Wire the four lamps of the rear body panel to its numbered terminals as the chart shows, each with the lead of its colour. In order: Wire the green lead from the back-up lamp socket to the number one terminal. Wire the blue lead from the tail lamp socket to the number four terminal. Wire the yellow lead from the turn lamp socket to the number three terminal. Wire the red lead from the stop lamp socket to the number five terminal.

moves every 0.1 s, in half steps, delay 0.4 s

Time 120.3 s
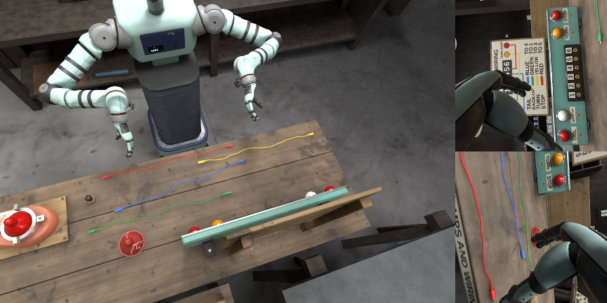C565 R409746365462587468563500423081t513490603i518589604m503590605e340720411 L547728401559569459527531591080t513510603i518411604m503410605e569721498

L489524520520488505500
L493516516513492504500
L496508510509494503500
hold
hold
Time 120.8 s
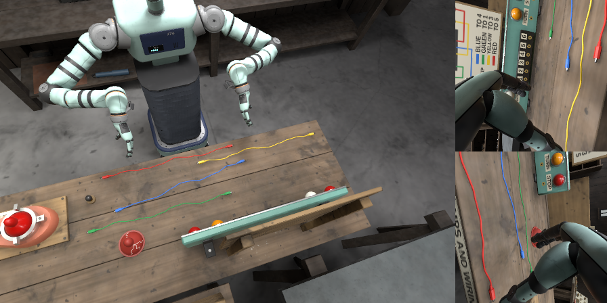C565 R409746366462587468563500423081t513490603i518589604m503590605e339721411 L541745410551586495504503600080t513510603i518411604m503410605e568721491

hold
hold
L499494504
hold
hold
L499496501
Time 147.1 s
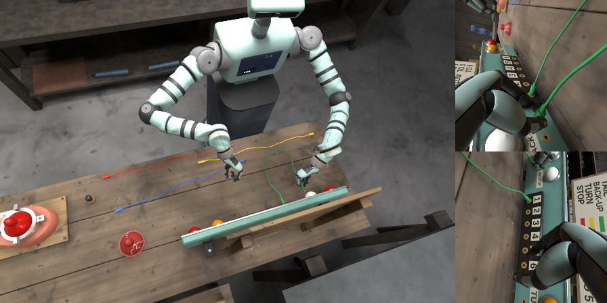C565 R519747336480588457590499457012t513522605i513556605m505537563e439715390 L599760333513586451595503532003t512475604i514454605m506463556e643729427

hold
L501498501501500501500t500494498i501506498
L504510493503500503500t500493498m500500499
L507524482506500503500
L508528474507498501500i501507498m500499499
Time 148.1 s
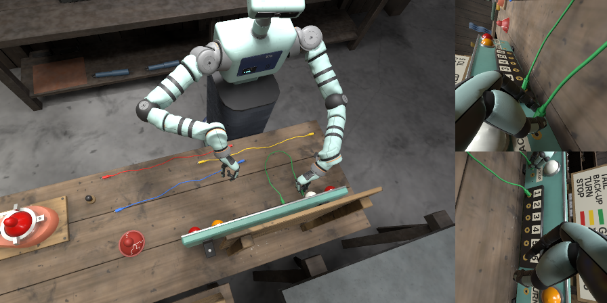C565 R518747336480588457590499456012t513522605i513556605m505537563e438714391 L601767327512589457595503532003t512474604i514454605m506463555e637729422

hold
hold
Lm500500501
hold
L503498500
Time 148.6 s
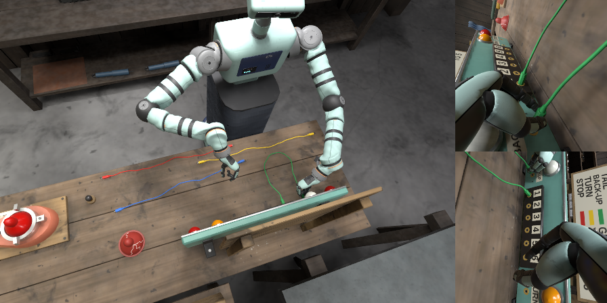C565 R518747336480588457590499456012t513522605i513556605m505537563e438714391 L601768326511590457595504532003t512474604i514454606m506462553e635728421

L504498496503500500500
L503496494504500501500
L503494494
L503496494
L503498497
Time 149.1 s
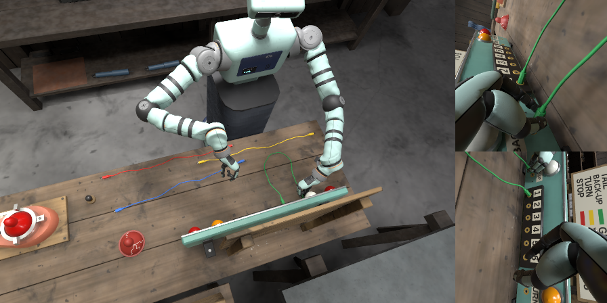C565 R518747336480588457590499456012t513522605i513556605m505537563e438714391 L602769325511590459595503532004t512475604i514454606m506462554e634728420

L503498497t500492498
Lt500491498i501508497m500500499
Lt500489497i501510496
Lt500488497i502512496
L501496501t500486496i502513495
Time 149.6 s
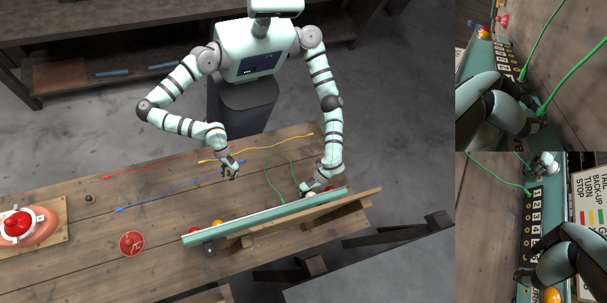C565 R517747336480588457590499456012t513522605i513556605m505537563e438714391 L602769323511591459595504532003t513474604i514454605m506462554e631726418

Lt501485495i503514494
hold
Lt501482494i503517492
L500496500t501477490i500522488
Lt501476490
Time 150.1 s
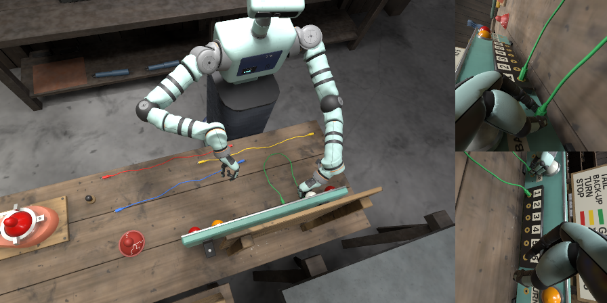C565 R518747336480588457590499456012t513522605i513556605m505537563e438714391 L602769323511591459595504532003t513474604i514455606m506462553e631726418

L500496497t502475490i503523488
L503498494
L504500493
R501498501 L507500493i504524488
L507498493
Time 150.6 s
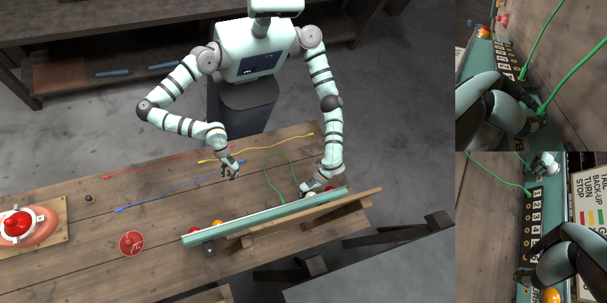C565 R517747336480588457590499456012t513522605i513556605m505537563e438714391 L602768323511591459595504532002t513473604i515455605m506462553e630726417

L507498493
L508498491
hold
L508498494t497477490i505525487
L507498493
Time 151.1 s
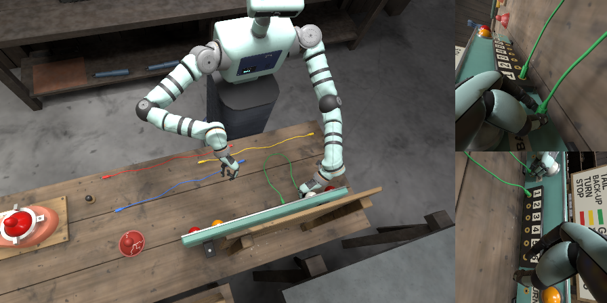C565 R517747336480588457590499456012t513522605i513556605m505537563e438714391 L602769321510591459595504532001t516472604i514454606m506462553e628725416

Lt499477490i505526486
L506500494
L506502494
hold
L508500497
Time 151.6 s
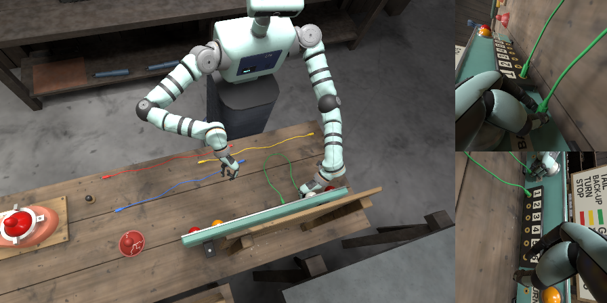C565 R517747336480588457590499456012t513522605i513556605m505537563e438714391 L603768321510591459595504532001t517472604i514454606m506462553e627724415

hold
hold
L506500497
L506498500
L503498503
L503498506
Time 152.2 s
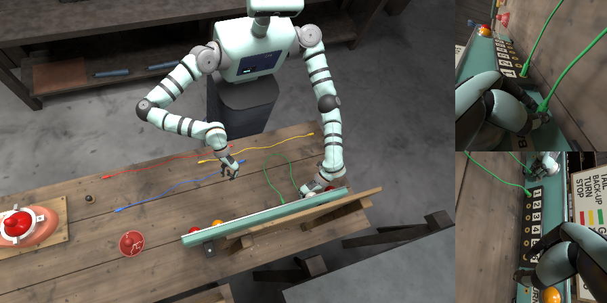C565 R517747336480588457590499456012t513522605i513556605m505537563e438714391 L603768320510591459595504532001t518472604i514454606m506462553e627724415

L502496507
hold
hold
L506498503
L508498500
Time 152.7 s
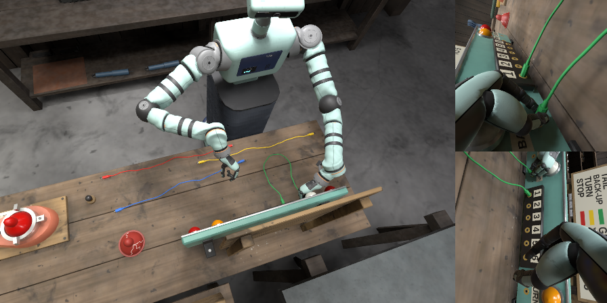C565 R518747336480588457590499456012t513522605i513556605m505537563e438714391 L603768321510591459595504532001t517472604i514454606m506462553e629725416

L508498497
L508498494
L508500494
L508500497
L508498497
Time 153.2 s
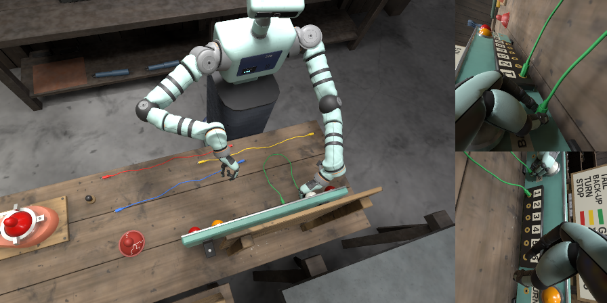C565 R517747336480588457590499456012t513522605i513556605m505537563e438714391 L603768321510591459595504532001t517472604i514454606m506462553e628724416

L507498496
hold
L507500496
hold
L507502496500498500500
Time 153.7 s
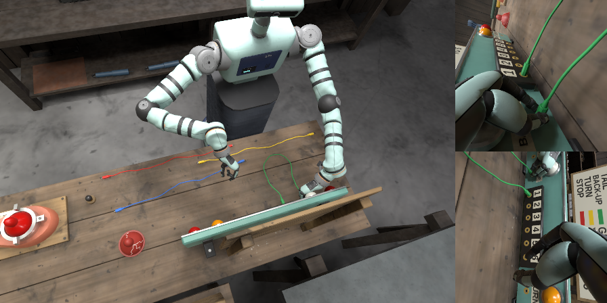C565 R517747336480588457590499456012t513522605i513556605m505537563e438714391 L603768320510591459595504532001t517472604i514454606m506462553e627724415

L510500496
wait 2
L507500496
L507498498
L504498501
L504498504
L503496506
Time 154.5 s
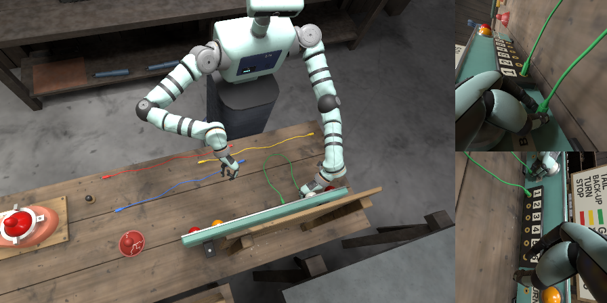C565 R517747336480588457590499456012t513522605i513556605m505537563e438714391 L603768320511590459595504532001t518472604i514454606m506462553e627724415

L503496506
hold
hold
Lt500482493i504520490
Lt500494498i501507497
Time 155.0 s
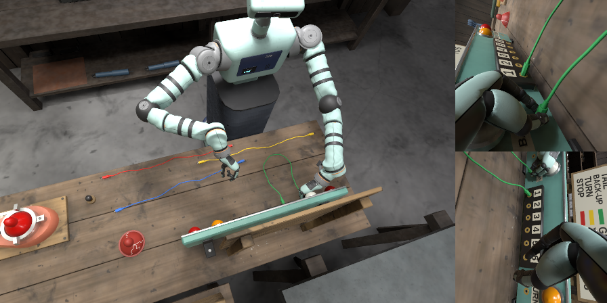C565 R518747336480588457590499456012t513522605i513556605m505537563e438714391 L603768321511591459595504532001t516472604i514454606m506462553e629725416

Lt500501500i500499500
Lt500502500i500499500
Lt500502500i500499500
Lt500502500i500499500
Lt500505500i500494499m500500501
Lt498505501i499491499m500499503
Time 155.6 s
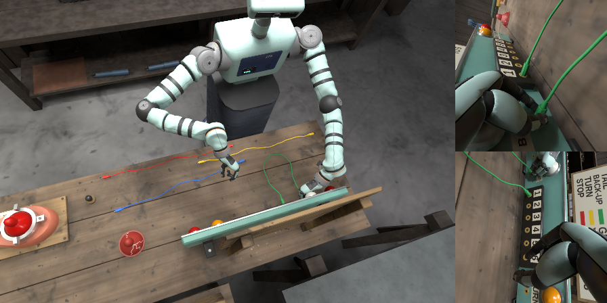C565 R518747336480588457590499456012t513522605i513556605m505537563e438714391 L603768321511591459594504533005t516474604i513451606m506462553e629725416

Lt497503501m500500504
Lt497500500i499496500m500501507
L500494506
L502480513i500501500m500501502
L505464524500498500500m499500502
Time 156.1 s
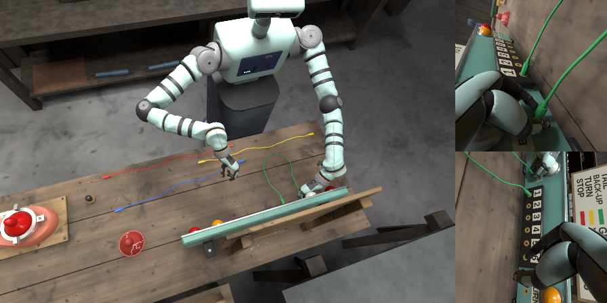C565 R518747336480588457590499456012t513522605i513556605m505537563e438714391 L603768321511591459594504533013t515479605i513444605m506462555e629725416

L515454542500490500500
L526450556499480499500
L539452572499472499500m500500501
L551456580500468500500m500500501
L556462583501468499500
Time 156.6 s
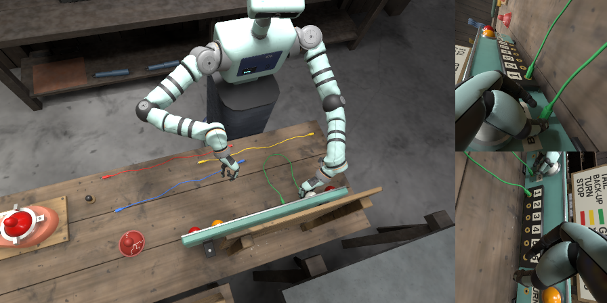C565 R518747336480588457590499456012t513522605i513556605m505537563e438714391 L605761327514590459592503538012t513477604i513443605m505463561e637725421

L559470583501468499500
L562476582501468499500
L566478584500470497500
L568480582500470497500
L568484582501468499500
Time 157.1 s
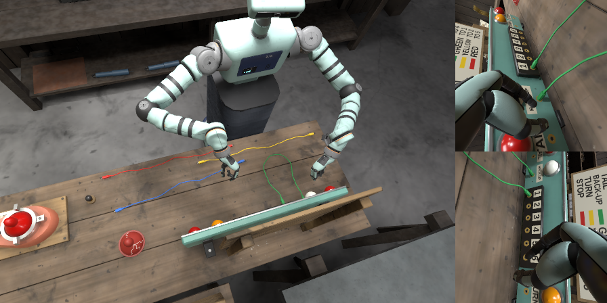C565 R518747336480588457590499456012t513522605i513556605m505537563e437714391 L620751348527590465577502563011t513477604i513443605m505463562e659724439

L566488581501466499500
L563492578500466497500
L553494566500472497500
L540494550501478499500
L520496528501488499500
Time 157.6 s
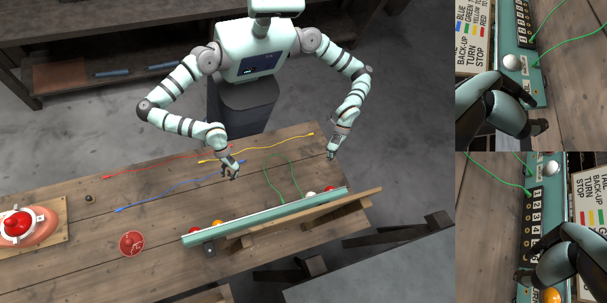C565 R518747336480588457590499456012t513522605i513556605m505537563e438714391 L637747368537589473558501582012t513477604i513443605m505463562e672717461

hold
L500498503
hold
hold
B499495500
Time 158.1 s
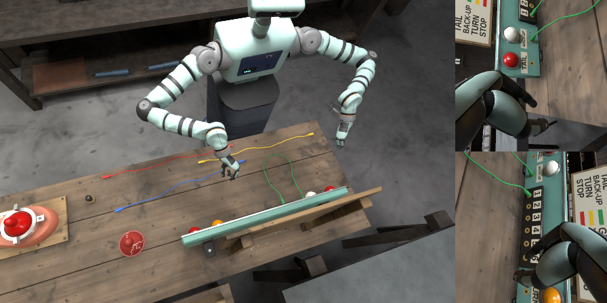C565 R518747336480588457590499456012t513522605i513556605m505537563e438714391 L646747379542588479544500590012t513477604i513443605m505463562e676713472

B497485500
B496474500
B494465500
B492456500
B491448500
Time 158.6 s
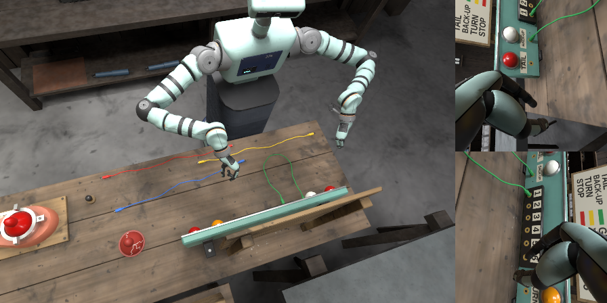C565 R515747336479588457590500456012t513522605i513556605m505537563e435714391 L643747379542588479544501590012t513477604i513443605m505463562e673713472

B490442500
B489438500
B489435500
B489434500
B489436500
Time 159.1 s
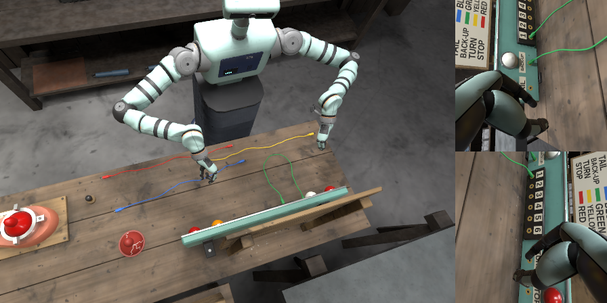C565 R490747332480588457590499456012t513522605i513556605m505537563e409714387 L618747375542588479544500590012t513477604i513443605m505463562e647713467

B489438500
B490443500
B492449500
B493456500
B494465500
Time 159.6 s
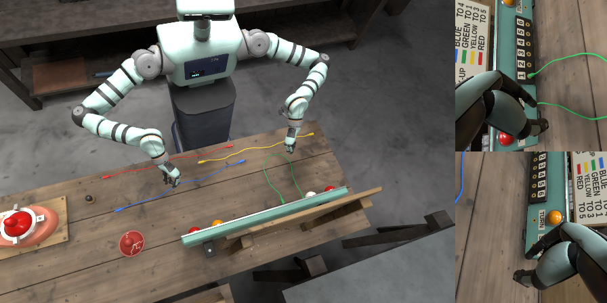C565 R451747325480588457590499456012t513522605i513556605m505537563e374714381 L579747369543588479544500590012t513477604i513443605m505463562e612713462

B495476500
B497486500
hold
hold
hold
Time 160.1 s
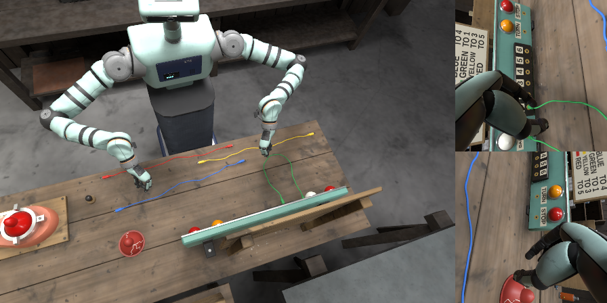C565 R432747322480588457590499456012t513522605i513556605m505537563e353714377 L559747366543588479544500590012t513477604i513443605m505463562e590713459

hold
hold
hold
hold
L501498501
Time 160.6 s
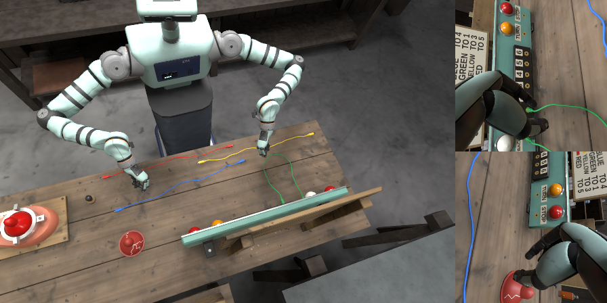C565 R432747322480588457590499456012t513522605i513556605m505537563e351714377 L559747366542588479544500590012t513477604i513443605m505463562e589713458

hold
hold
R486504495500506500500t500496500i500504500 L486504503500492500500t500506500i500495500
R473512488500514500500t500492500i500508500 L472512503500482500500t500508500i500493500
R466520481497518500500 L459520502499474499500
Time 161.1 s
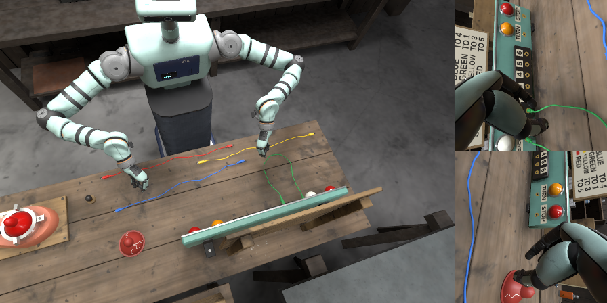C565 R431747322480588457590499456012t513522605i513556605m505537563e351714377 L559747366542588479544500590012t513477604i513443605m505463562e589713458

R460524475497522500500 L453524502499470499500i500496500
R459528477497526500500 L453526502499466499500
R460528478497528500500 L455528504499464499500
R463530481499528501500 L459530502499464499500
R467530482499526501500 L463532501497464497500
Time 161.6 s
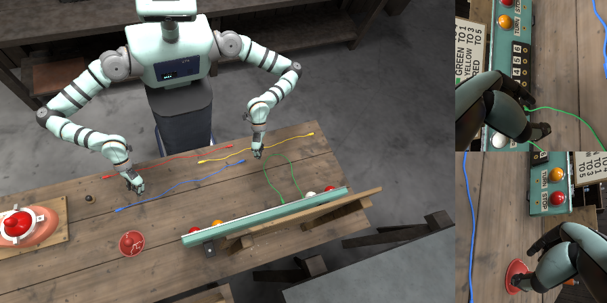C565 R423752317473588460582499442023t513515605i513564605m505537563e349715380 L550752366546588488524501597023t513485604i513436605m505463562e586720450

R473530485497526500500 L467532502499464496500
R477530486497528500500 L473532502500464497500
R480532489497528500500 L477532503499464499500
R483532492496526501500 L482532502499466499500
R489530495497524503500 L486530500497468497500
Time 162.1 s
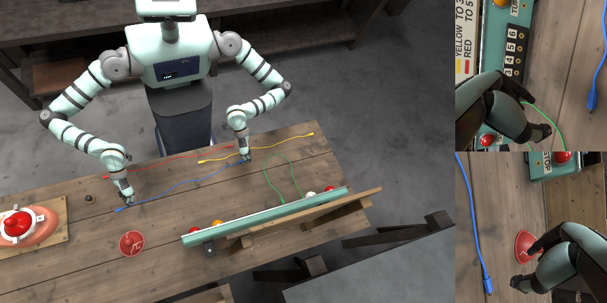C565 R413762312464587467564498423024t513514605i513564605m505537563e350721381 L540762367549587503490502599023t513485604i513436605m505463562e574733436

R493528496499522501500 L490528502499470499500
R496526499499514499500 L494528503499480499500
R497526500500508500500 L497528503499490499500
R499514501 L497516503
R500502503
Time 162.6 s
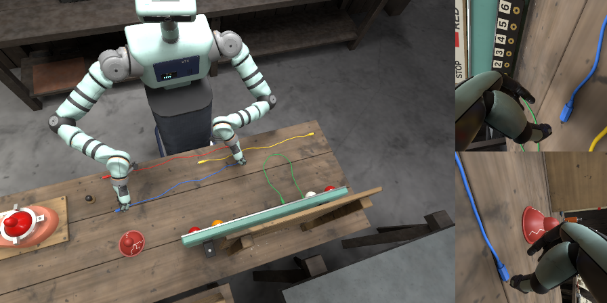C565 R410770309457587475546497411024t513514605i513564605m505537563e355729381 L536770367547587516462503593023t513485604i513436605m505463562e560747431

L500496503
hold
R501496501
hold
R501496501
R503496500
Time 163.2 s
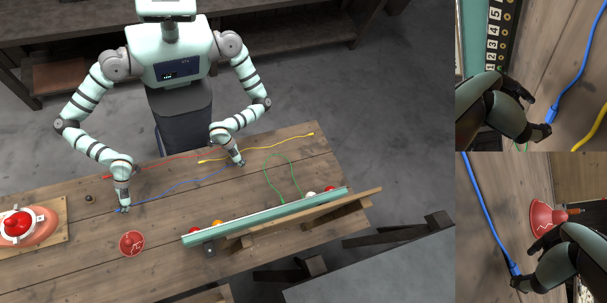C565 R409774309456587476543497410024t513514605i513564605m505537563e356732381 L536774367547586518458504591023t513485604i513436605m505463562e558749432

hold
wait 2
R496500504497500500500t500507500i500495500 L499508504t500495500i500505500
R493506504497498500500 L496520504e506492497
R492510503t500507500 L496522504i500505500
R494512503i500496500 L500518503t500496500i500505500
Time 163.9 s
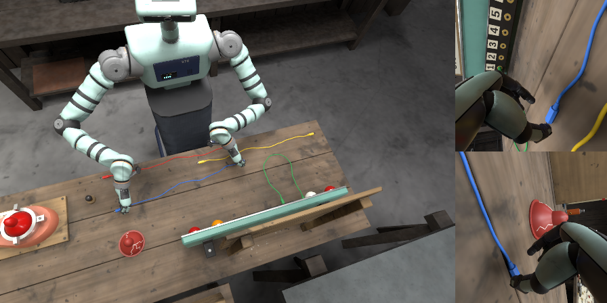C565 R409774309456587476543497410024t513514605i513564605m505537563e356732381 L536774367547586518458504591023t513485604i513436605m505463562e558749432

R496514501t500504499m500500499 L500512503
R499514501t501511497i502489498m500500498 L500504503t500501500i500501500
R500510503t500501500i500499500m500499500 Lt501494499i501507498m500500499
R501504501t500507498i501493498m500500499 Lt502487497i502514496m500500497
R501502501t500494501i499503501m500500501 Lt503481494i503519493
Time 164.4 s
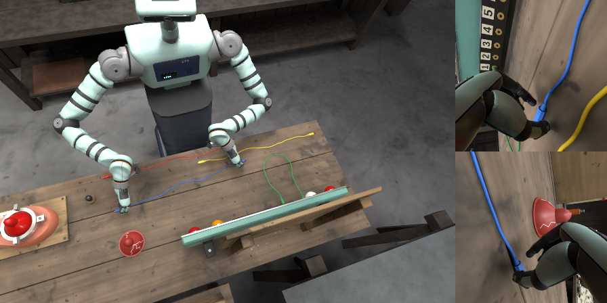C565 R408777309457586475544496410014t513522605i513559605m505537563e355733383 L535779367547586518458504591015t513480604i513442605m505463562e559748432

Rt500493502 L501500501t502483495i502515495m500500497
Rt501492502 Lt500506502i498491502m500500502
Rt501492502i499503501 Lt500508503i497489503m500500502
Rt502492501i500501500 Lt501509503i497488503
Rt502494501i500499500 Lt501506502i498495501m500500502
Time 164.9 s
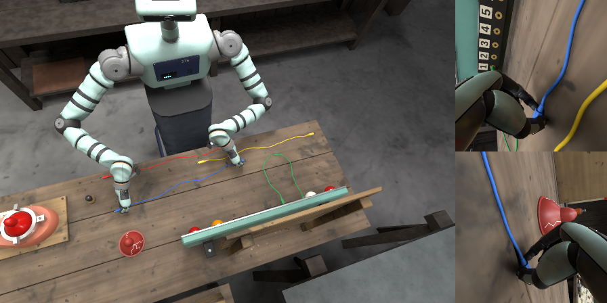C565 R408780309456586475544496410005t512528603i513553604m505537562e355734383 L535780367547586518458504591001t513472602i515452603m505463560e559748432

R499500504t502503501i501494500 Lt501496501i500506500
Ri500495500 Lt502494500i501509499
Ri500494500 Lt502493500
Rt502506500i501494500 Lt502492499i501507499
Rt502506500i501494500 Lt502493499i501505500
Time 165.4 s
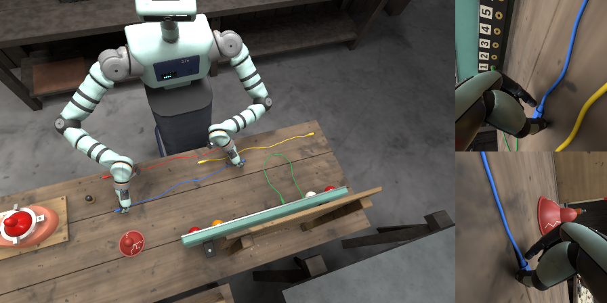C565 R408779309456586475544496410009t511524604i513555606m505537562e355734383 L535780367547586518458504591010t511476605i512442606m505463562e559748431

Rt502507500 Lt502496499i500502500
Rt502506498i501495498 Lt503492498i501506498m500500499
Rt502510496i501491496m500500498 Lt503488496i502509496m500500497
Rt503514495i502487495m500500497 Lt503487495i502511495
Lt503486495i502512496m500500497
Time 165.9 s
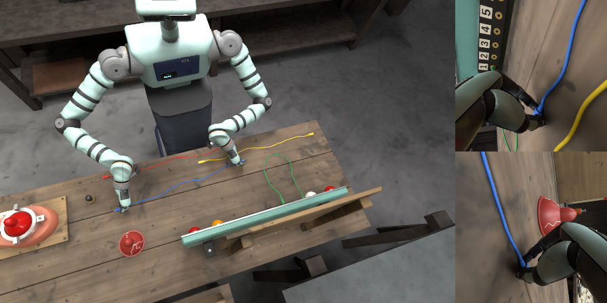C565 R408779309456586475544496410003t511527605i513549606m505537562e355733383 L535780367547586518458504591002t511471605i513450606m505463563e559748432

Rm500500497 Lm500500497
Rm500500497 Lt503487496
R501490504 L500490503
R504472504 L499472501m500500497
R511450505500496500500t502511496i501489496m500500497 L501452499500506500500t502489497i501510497
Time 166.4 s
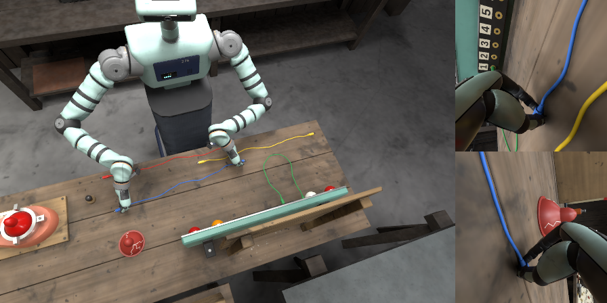C565 R408779309457586475544496410001t511529605i513548606m505537560e355734383 L535780367547586518458504591000t511470604i513451605m505463559e559748432

R519436512500490500500t502507498i501493498 L506438500500512500500t502492498i501507498e515480493
R527428518501484501500t502506498i501494498 L513430501500522500500t502493498i501506498m500500498e534462494
R533428521501478501500t502507498 L521430501503530500500m500500499e552446501
R537432522501474501500t501509498i501492497 L527434501503534500500
R543438525501472501500t501510497i501491497 L533436501503536500500t501491497i501508497
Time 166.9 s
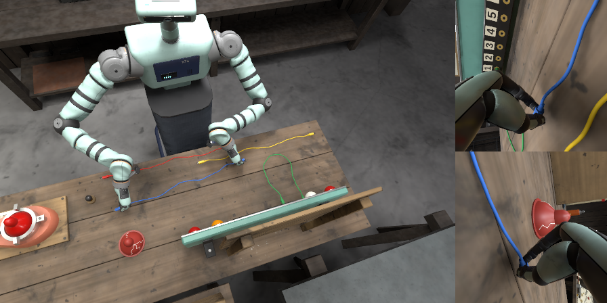C565 R409773310457587474546496411001t511529605i513548606m506537556e354730381 L535773367547587516461504592001t511470605i513450606m505463556e560747431

R544440526501472501500t502511497i502490497m500501499 L537440499503536500500t501490497i501509497
R546444528501472501500t502512496i502489496 L538444501501536501500t501489497i501511497m500500499
R546448528501472501500t502513496i502487495m500501498 L538448501501536501500t502488496i502512496
R544452526501472501500 L535452501501536501500t502487496i502513495
R541456523503472500500 L531458500501536501500m500499499
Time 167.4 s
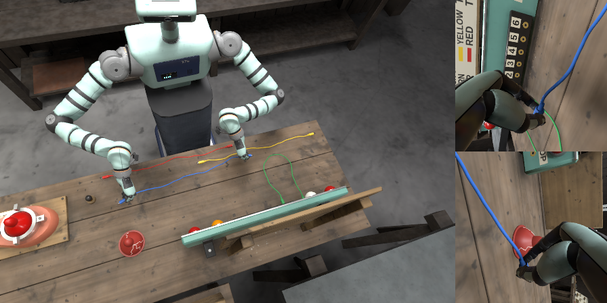C565 R421753316464586464567498426002t512529605i513548606m506537554e353722378 L543754366551586502494502600001t511470605i513450605m505463554e575731435

R537462522501474499500t502511496i502490496 L527462498500536500500
R531468519500474500500t502512496i502489496 L520466500500534500500
R524472515501476501500t501509497i501492497 L511472500501532499500
R516478510501480501500t501506498i501494498m500499501 L504478501501526499500
R509486506500484500500m500499502 L500484500500520500500t502489497i502510497
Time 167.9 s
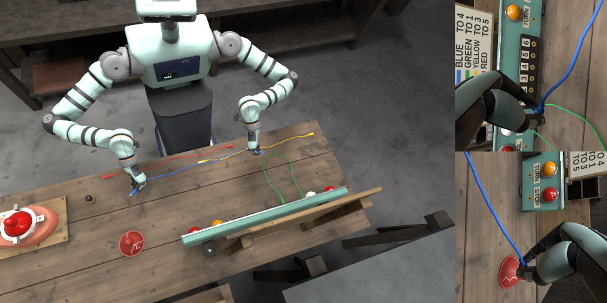C565 R432742322472586458583499444002t512529605i513548606m506538553e356716374 L551743365548587487525500597001t511470605i513451605m505462553e585719447

R504490504501490499500 L499490501500512500500t502490497i502509497
Rm500500502 Lt502493498i501506498
L499498501m500501501
Lm500501502
Lt501493498
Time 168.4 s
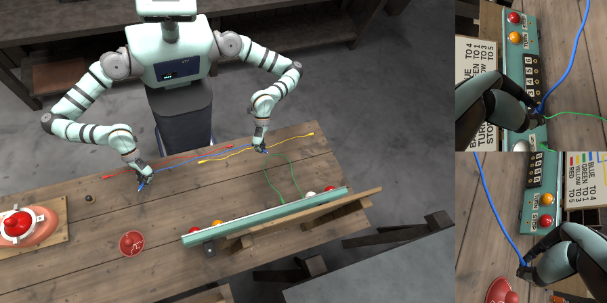C565 R437737324480586454592500460002t512528604i514548606m506537554e356714373 L553737364544586476548500588001t511470605i513451605m505462553e587715452

hold
hold
R497498503 L497498503
hold
R497498503
